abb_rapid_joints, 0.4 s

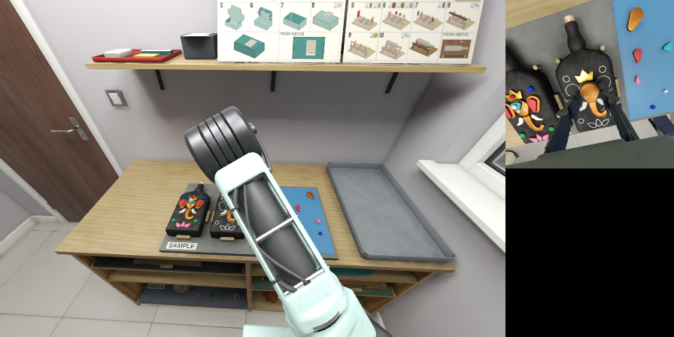R joints -45 48 -28 85 26 54 10, 534 260 113, -1 0 -100, 1 -100 0, 42. Torso joints 386. Base. Camera 5 140 733, 77 4 -64, 5 -100 0
MoveAbsJ [-45.4,48.3,-27.9,84.9,25.9,53.6,9.6], vmax, fine, tool0;
g_MoveTo 41.6;
Set_torso [386.4];
Set_base [0.0,0.0,0.0];

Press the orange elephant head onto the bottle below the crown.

MoveAbsJ [-45.3,48.4,-27.5,85.3,26.3,53.0,9.3], vmax, fine, tool0;
g_MoveTo 36.0;
